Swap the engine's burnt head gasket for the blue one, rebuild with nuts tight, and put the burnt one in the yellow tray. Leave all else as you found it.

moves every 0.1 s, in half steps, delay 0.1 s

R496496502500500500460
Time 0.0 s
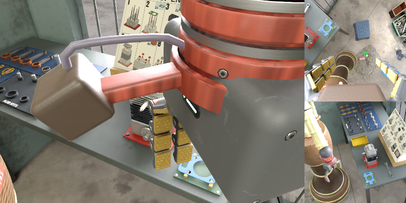C539 R510557272500600500530500404132e439413288

R495498512500506500460
R494498527500516500460
R488500554499532499500
R483500580500546500500
R479502606500560500460
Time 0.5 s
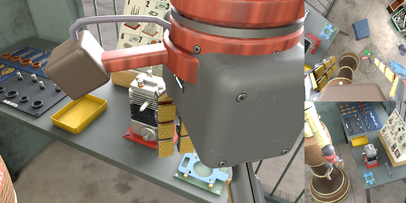C539 R509558279500600499514499401123e438412290

R479502620501570499460
R476504630501576499460
R474504631501578499460
R474504631503578500460
R476504633503578500460
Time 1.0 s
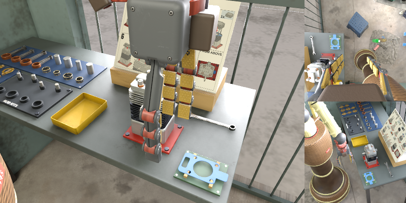C539 R503559313500600498448499415073e435411306

R477504631503578500460
R477504631503580500460
R477504631504580498500
R477504631504580498500
R476504630504578498500
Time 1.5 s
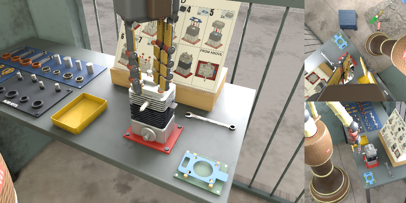C539 R499561343500600498408500461033e434412317

R477504628504578501500
R481508618504576501500
R484518603503574500500
R487532573503566500500
R490548543504556498500
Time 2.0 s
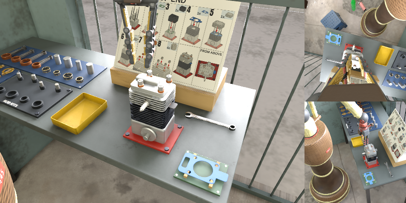C539 R494565372500600498403500525024e435416332

R495548514504538498500
R497538500503520500500
R500520497503508500500
hold
hold
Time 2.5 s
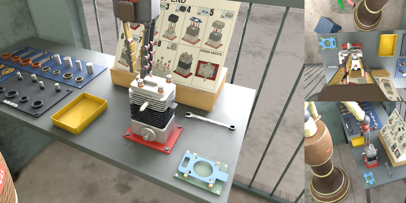C539 R493574376500600500412500547024e439422338

hold
hold
hold
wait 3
R498494496
R497494494
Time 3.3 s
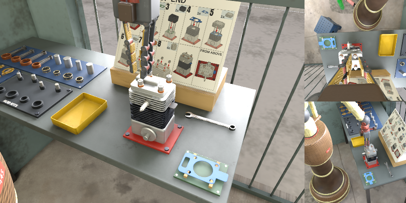C539 R493574376500600500412500547024e439422338

hold
hold
hold
R500508497500502500496
R500518497500504500500
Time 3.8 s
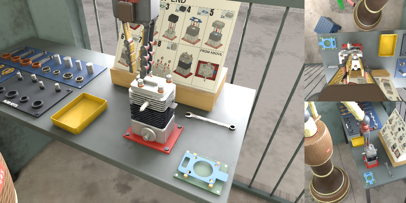C539 R493575376500600500412500547024e439423338

R497526497
R499522499
R497512497500502500500
hold
hold
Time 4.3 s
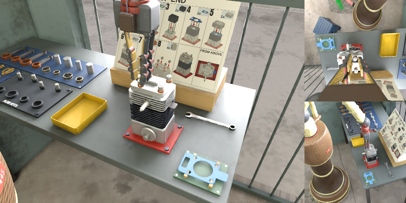C539 R493580376500600500413500549020e442426340

hold
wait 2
R500498497
R500502497
R500504497501500499500
R497504497
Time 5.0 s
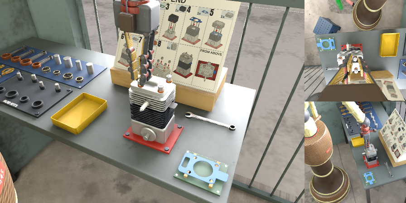C539 R493580376500600500413500549020e442426340

R497502497
R497504497
R500504497
R500504497
R499496499
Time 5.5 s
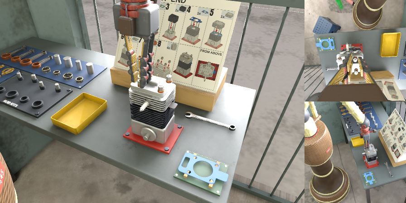C539 R493581376500600500413500549020e442427340

hold
hold
R498498496
hold
hold
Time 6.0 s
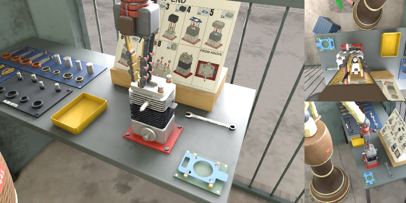C539 R493581376500600500413500549020e442427340

R498498496500500500488
hold
hold
hold
hold
hold
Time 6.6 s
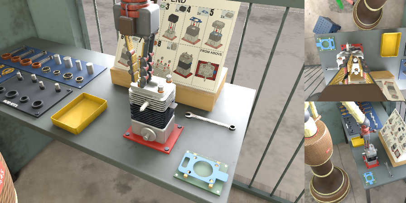C539 R493581376500600500413500549017e442427340

hold
hold
R499496499500500500496
hold
R499496499500484500504
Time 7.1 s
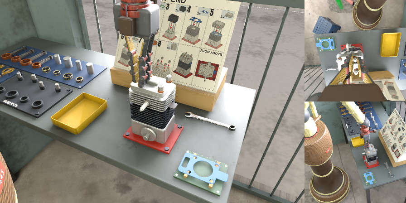C539 R493582376500600500413500549012e443427340

R499496499500440500500
R499496499500398500500
R499496499500376500500
R497496497500372500500
R497496497500372500500
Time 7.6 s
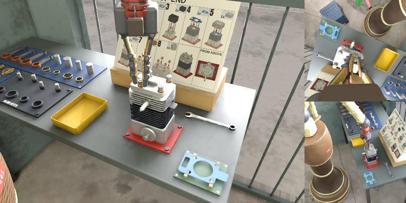C539 R493581376500600500402500483012e442427340

R497496497500372500500
R497496497500372500500
R494496497500370500500
R494496497500370500500
R494496497499372501500
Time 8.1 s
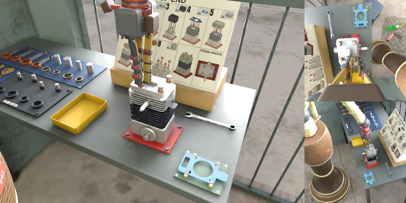C539 R493581376501600500461500408012e442427340

R494496495499372501500
R494496495499372501500
R494496495499372501500
R494496495499372501500
R495496493497372500500
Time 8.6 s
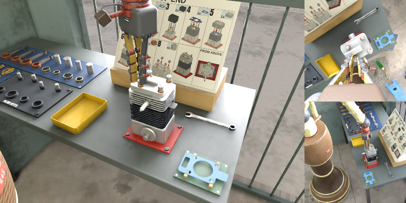C539 R493581376500600500573500432012e442426340

R495496493497372500500
R495496493497370500500
R495496493499370501500
R497496492499372501500
R497496492500372500500
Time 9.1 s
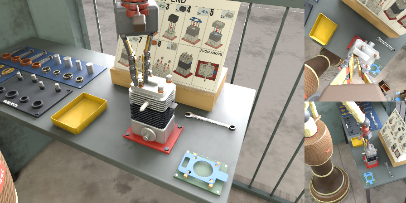C539 R493581377500600500597500525012e442427340

R498496493499372499500
R498496493499372499500
R498496493499372499500
R500496494499386499510
R500496494499430499508
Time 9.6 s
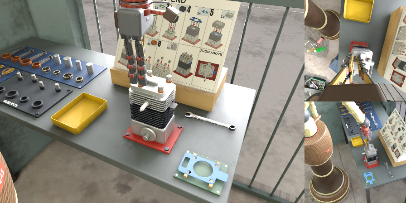C539 R493581376500600500521500598012e442427340

hold
R500496494500496500500
hold
hold
R499496499499516499500
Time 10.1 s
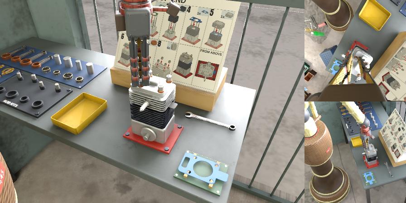C539 R493581376500600500490500599020e442427340

R499496499499558499500
R499496499500600500500
R497496497501622499500
R498496496501626499500
R498496496500626500500
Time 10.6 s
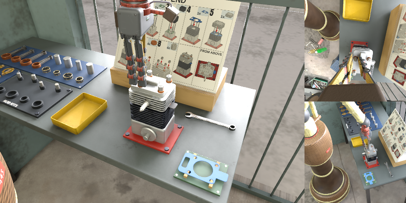C539 R493581376500600500545500589020e442426340

R500498497501626501500
R499498499501628501500
R499498499500628500500
R499496499500626500500
R499496499501626499500
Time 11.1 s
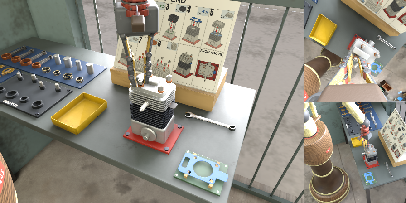C539 R493581376500600500600500501020e442427340

R498496496501626499500
R498496496500626500500
R498496496500626500500
R499496499500626500500
R499496499501626499500
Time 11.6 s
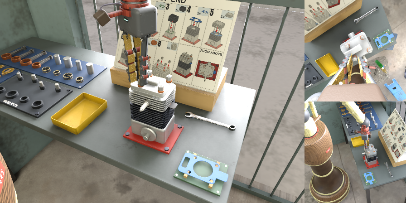C539 R493581376500600500547499412020e442427340

R500496497503626500500
R498496496503626500500
R498496496501628501500
R499496499500628500500
R499496499500626500500
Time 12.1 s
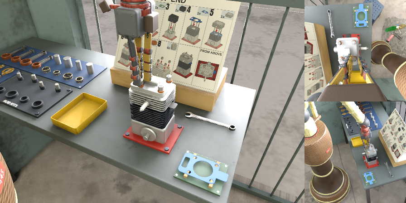C539 R493581376500600500443500418020e442427340

R499496499500626500500
R497496497500626500500
R498498496501626499500
R498498496501612499500
R500496497500568500500
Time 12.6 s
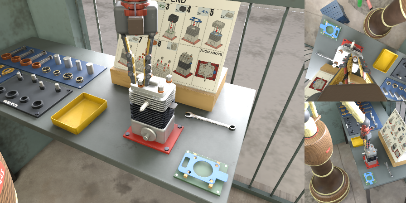C539 R493581376500600500401500512020e442427340

R499496499500526500500
R499496499
hold
R499496499500498500488
hold
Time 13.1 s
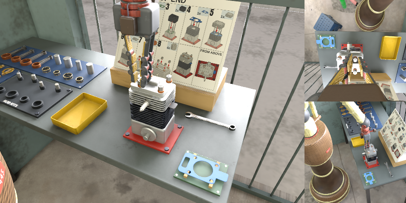C539 R493581376500600500409500541020e442427340

hold
hold
hold
hold
R498496496
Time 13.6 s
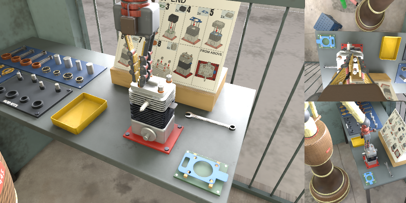C539 R493581376500600499409500541012e442427340

hold
hold
R498496496500466500500
R498496496500418500500
R498496496500384500500
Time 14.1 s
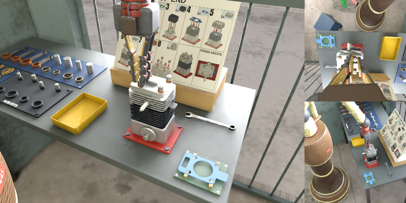C539 R493581376500600500406500535012e442427340

R497496497500376500500
R497496497500374500500
R497496497500374500500
R497496497500374500500
R496496496500374500500
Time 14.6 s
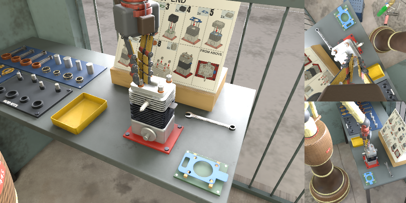C539 R493581376500600500423500436012e442427340

R496496496500374500500
R496496496499374501500
R496496496497372500500
R496496496497372500500
R496496496500374500500
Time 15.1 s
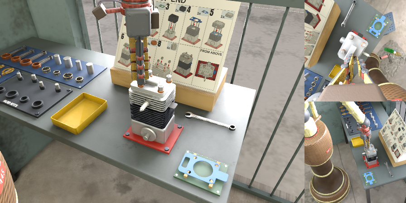C539 R493581376500600500521500402012e442427340

R494496495499374501500
R495496493499374501500
R495496493497374500500
R495496493497374500500
R495496493497372500500
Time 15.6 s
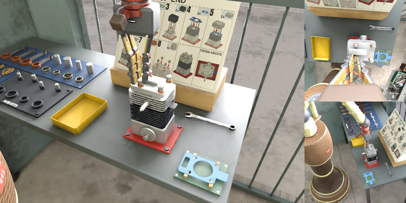C539 R493581376500600501596500473012e442427340

R497496494497372500500
R497496494499374499500
R497496494500374500500
R498496493500374500500
R498496493499374499500
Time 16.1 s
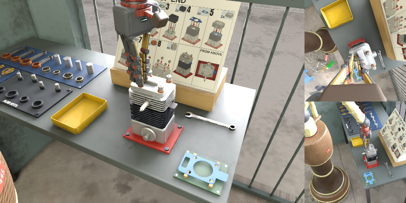C539 R493581376500600501560499580012e442427339

R498496493499376499510
R498496496499408499508
R498496496499454499500
hold
R498496496
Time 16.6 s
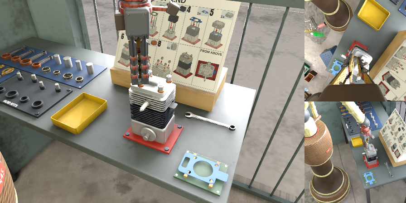C539 R493581376500600500490500600013e442427340

hold
R499496499500502500500
R499496499500536500500
R500496497500582500500
R500496497500614500500
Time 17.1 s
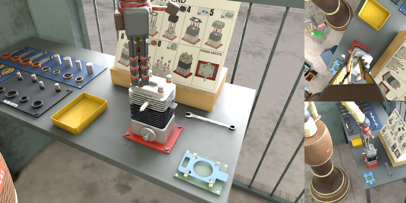C539 R493581376500600500497500600020e442427340

R498496496500624500500
R497498497500626500500
R497498497501628499500
R499498499501628499500
R500496497503626500500
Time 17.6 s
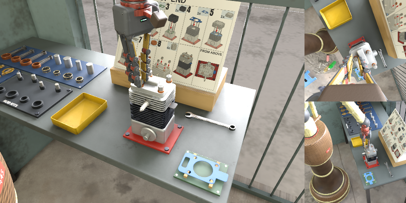C539 R493581376500600500585500553020e442427340

R500496497501626501500
R498496496501626501500
R497498497500626500500
R497498497500626500500
R499496499500626500500
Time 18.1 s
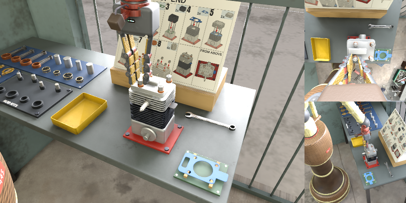C539 R493581376500600500586500449020e442427340

R500496497500626500500
R498496496500626500500
R498498496501626499500
R497496497501628499500
R497496497503628500500
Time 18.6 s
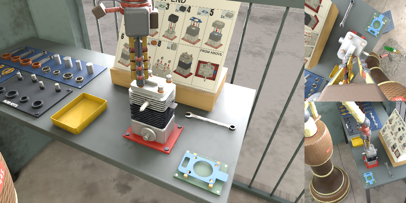C539 R493581376500600499495499400020e442427340

R499496499501626501500
R500498497500626500500
R500498497500626500500
R497498497501626499500
R497496497501626499500
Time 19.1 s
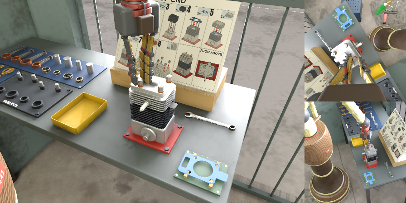C539 R493581376500600500405500469020e442427340

R497496497500624500500
R500496497500592500500
R500498497500546500500
hold
R497496497
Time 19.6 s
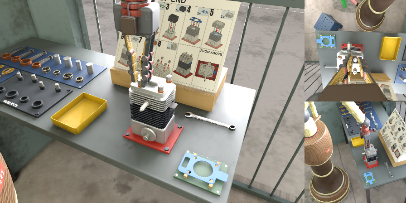C539 R493581376500600499409500541020e442427340

hold
hold
R497498497501500499488
hold
hold
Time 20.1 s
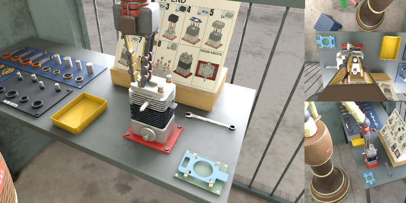C539 R493581376500600500409501541020e442427340

R500496497
hold
hold
hold
hold
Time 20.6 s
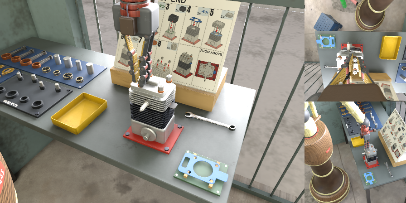C539 R493581376501600500409501542012e441427340

R500496497500498500500
R500496497500464500500
R500496497500418500500
R499496499500384500500
R497496497499376501500
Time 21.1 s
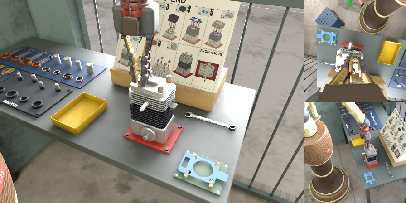C539 R493581376501600500402501517012e442427340

R497496497499374501500
R497496497499374501500
R497496497500374500500
R497496497500374500500
R496496496499374501500
